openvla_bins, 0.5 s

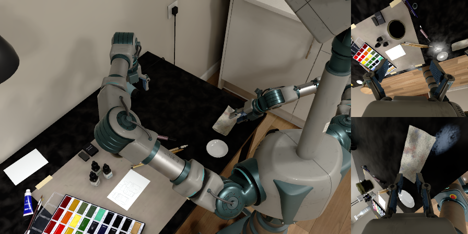R 270 3 1460, -54 34 77, 80 47 36, 33. L -155 -84 1163, 0 64 77, 88 -36 30, 96. Camera 1197, 0 -64 -77

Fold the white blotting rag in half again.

107 128 123 137 113 30 100 128 128 128 128 128 128 255
